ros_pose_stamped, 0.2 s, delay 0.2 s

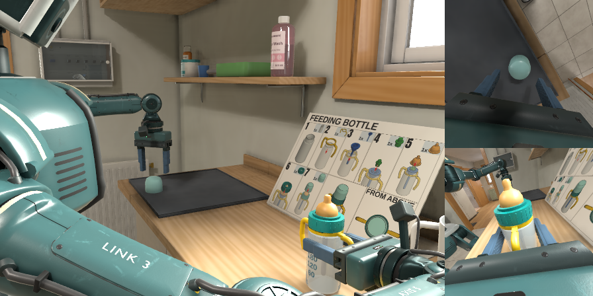R 533 -52 965, -30 95 -9, 95 30 1, 59. L 262 546 961, 1 -1 -100, -83 56 -1, 76. Base. Camera 230 -571 1244, 22 96 -19, 97 -22 0
right_pose: {position: {x: 0.5329, y: -0.0524, z: 0.9649}, orientation: {x: -0.435, y: -0.596, z: -0.402, w: 0.543}}
right_gripper: {position: 0.0590}
left_pose: {position: {x: 0.2617, y: 0.5459, z: 0.9609}, orientation: {x: -0.469, y: 0.883, z: -0.004, w: 0.003}}
left_gripper: {position: 0.0761}
base: {forward: 0.0000, left: 0.0000, turn_left: 0.000}

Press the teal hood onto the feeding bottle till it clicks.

right_pose: {position: {x: 0.5330, y: -0.0522, z: 0.9644}, orientation: {x: -0.435, y: -0.596, z: -0.401, w: 0.542}}
right_gripper: {position: 0.0463}
left_pose: {position: {x: 0.2605, y: 0.5427, z: 0.9560}, orientation: {x: -0.469, y: 0.883, z: -0.003, w: 0.003}}
base: {forward: -0.0002, left: -0.0001, turn_left: 0.000}
